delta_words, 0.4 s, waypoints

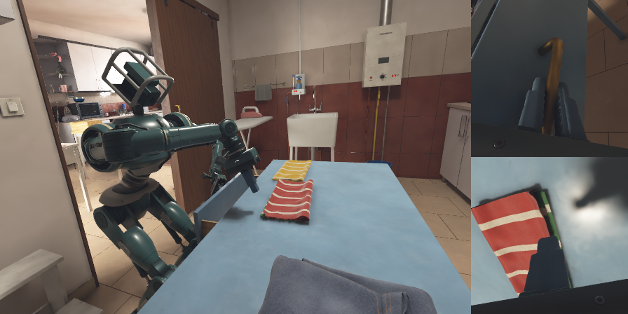R 40 294 704, 38 91 -17, -83 42 36, 0. L -104 475 1048, 19 29 -94, -44 88 18, 12. Base. Camera 1172, -2 25 97, 100 8 0

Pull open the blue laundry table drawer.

R right 0 L left 67 down 3 away 32 tipaway 0 close 12 B500500500
